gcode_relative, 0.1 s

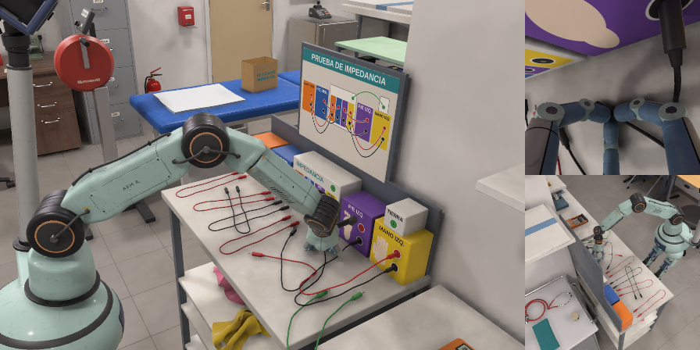R 641 -102 866, 39 42 -82, -54 -61 -58, 7, tips 0 -12 131, 10 5 133, -11 4 133. Camera -59 -963 1677, 44 77 -47, 87 -49 1

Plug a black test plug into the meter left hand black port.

G91 G1 X0.3 Y-0.1 Z3.6 A0.0 B0.0 C0.0 S0.0
M100 (thumb) 0.0 0.9 0.3
M100 (index) -1.0 -0.3 -0.4
